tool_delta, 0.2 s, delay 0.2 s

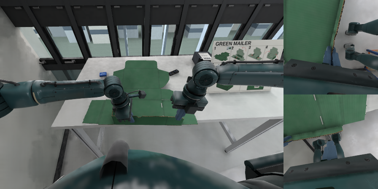R 152 403 259, -14 99 -6, 99 14 -1, 0. L -46 461 282, 24 97 0, -1 1 -100, 3. Base. Head -10 46. Camera 514, 0 72 69, 100 0 0

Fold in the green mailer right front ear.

R517517551495497500500 L500500501499500500497 B500500500
